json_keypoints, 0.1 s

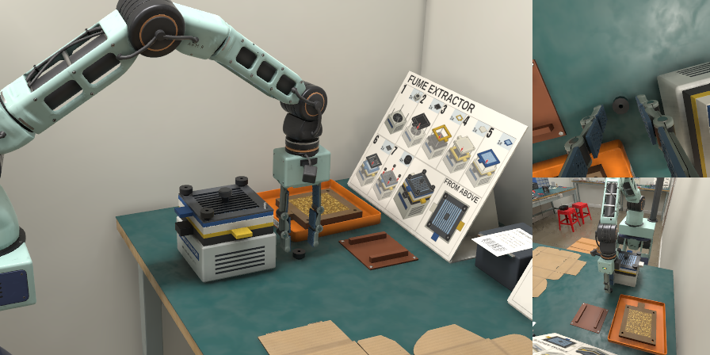R 621 9 47, 0 0 -100, -100 0 0, 46. Base. Camera -48 -1366 806, 37 85 -38, 92 -39 1
{"arm": {"points": [620.7, 9.0, 166.9, 653.9, 9.2, 46.9, 587.4, 9.0, 46.9]}, "base": [0.0, 0.0, 0.000]}

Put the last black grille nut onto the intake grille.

{"arm": {"points": [621.0, 9.9, 159.9, 654.3, 10.0, 39.9, 587.8, 10.0, 39.9]}, "base": [-0.1, -0.1, 0.000]}
